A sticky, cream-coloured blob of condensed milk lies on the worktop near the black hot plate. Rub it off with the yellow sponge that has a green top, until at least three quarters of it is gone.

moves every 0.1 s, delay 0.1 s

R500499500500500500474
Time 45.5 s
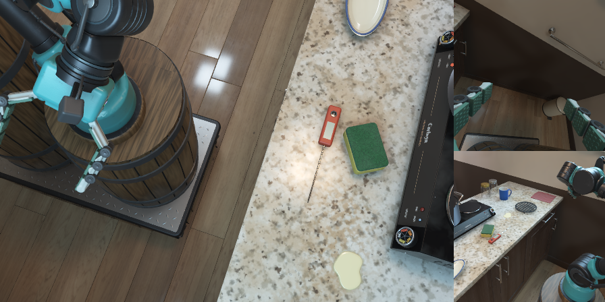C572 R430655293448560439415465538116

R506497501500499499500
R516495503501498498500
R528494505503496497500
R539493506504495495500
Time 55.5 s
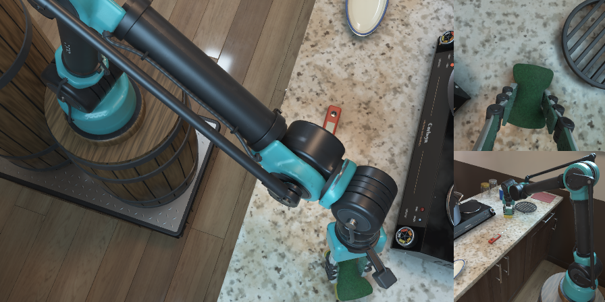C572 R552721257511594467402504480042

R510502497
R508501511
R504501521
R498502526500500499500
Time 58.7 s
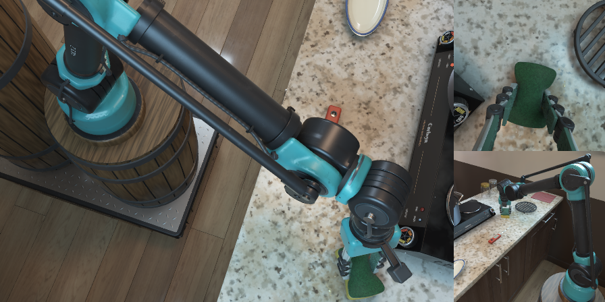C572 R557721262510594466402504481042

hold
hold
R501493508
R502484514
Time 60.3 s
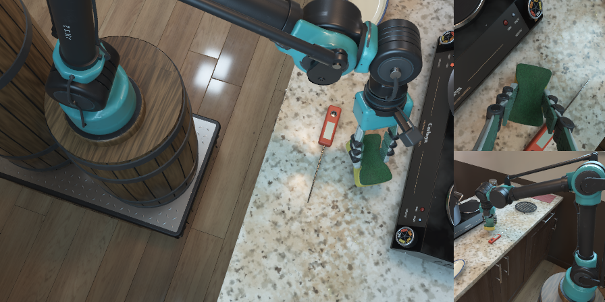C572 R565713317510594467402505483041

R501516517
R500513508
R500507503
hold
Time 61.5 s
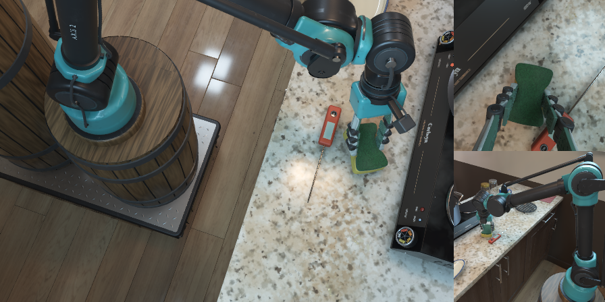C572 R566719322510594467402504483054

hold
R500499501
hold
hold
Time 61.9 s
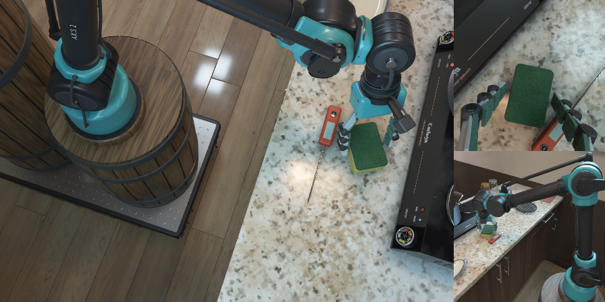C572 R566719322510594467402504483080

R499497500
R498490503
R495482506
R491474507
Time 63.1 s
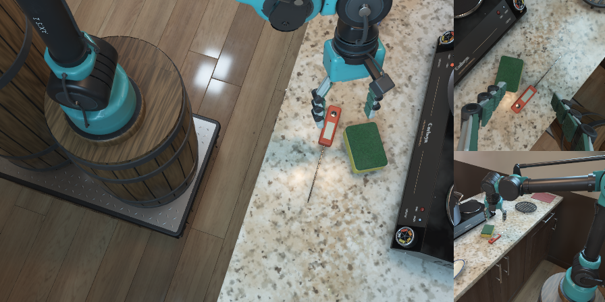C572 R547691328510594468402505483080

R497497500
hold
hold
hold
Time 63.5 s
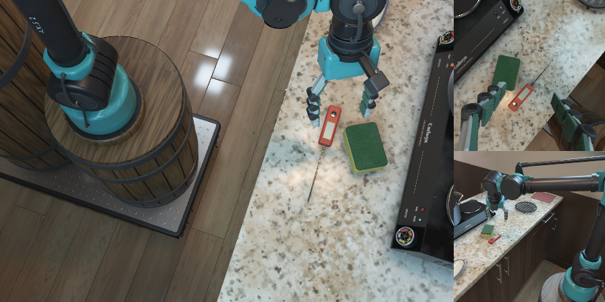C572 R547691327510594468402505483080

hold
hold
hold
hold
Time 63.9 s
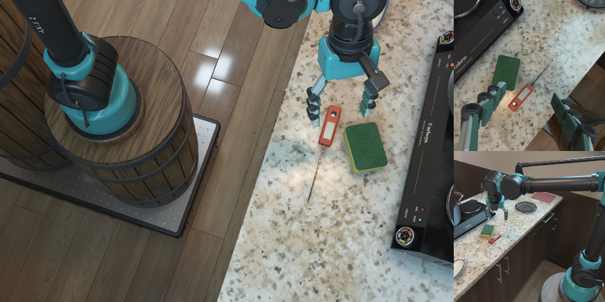C572 R547691327510594467402505483080

hold
hold
hold
hold
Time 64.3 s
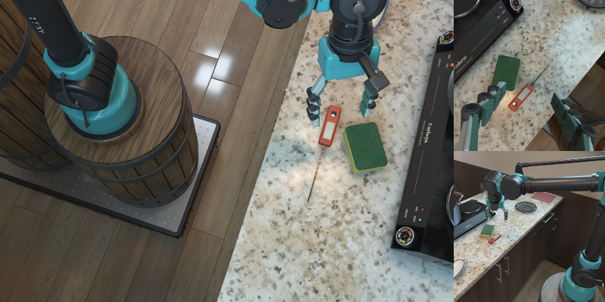C572 R547691327510594467402504483080

hold
hold
hold
hold
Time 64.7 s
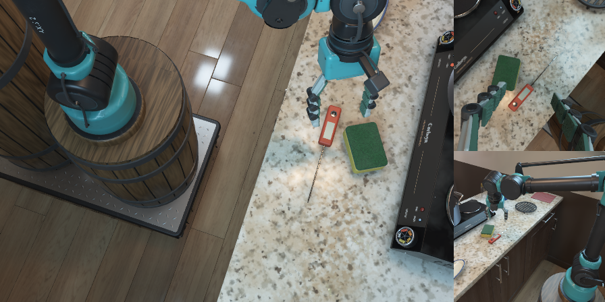C572 R547691327510594467402505483080

done
